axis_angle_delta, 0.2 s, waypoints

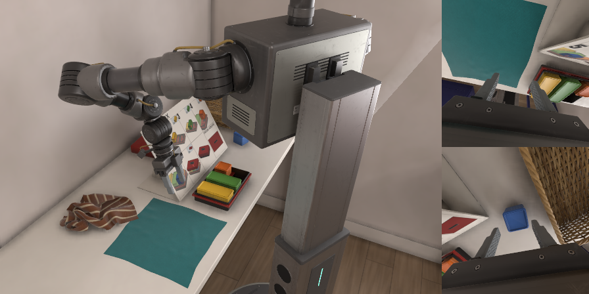R 546 -249 94, 0 0 -100, 21 -98 0, 66. L 295 237 134, -27 -14 -95, 49 -87 -1, 66. Base. Camera -645 752 977, 67 -50 -54, -58 -81 2

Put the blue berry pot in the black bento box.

right position: 0.1 -0.1 -0.3; rotation: -0.79 -0.54 -0.27 0.2
left position: 0.0 0.0 0.0
base: 0.0 0.0 0.0
